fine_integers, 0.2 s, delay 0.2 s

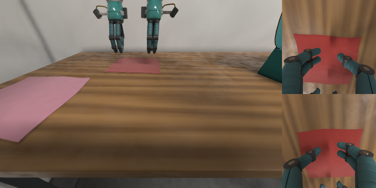R 632 -48 871, 0 0 -100, -100 9 0, 38, tips 0 -28 145, 12 27 146, -12 27 147. L 647 92 869, -1 0 -100, 100 -9 -1, 38, tips 0 28 145, 12 -27 146, -12 -27 147. Base. Head 0 35. Camera 186 0 941, 82 0 -57, 0 -100 0
63219,-4774,87075,-21162,23211,51,3812,0,-2814,14526,1152,2702,14637,-1151,2715,14666,64654,9227,86928,-23133,-21186,77,3840,0,2836,14524,1152,-2716,14611,-1151,-2711,14655,0,0,0,-23,6107

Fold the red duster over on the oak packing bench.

63595,-4894,85017,-21052,23246,-26,3861,0,-2872,14522,1151,2712,14631,-1152,2726,14660,64940,9227,84775,-23155,-21114,29,3845,0,2847,14521,1152,-2727,14605,-1151,-2722,14649,-1,-25,0,-30,6106
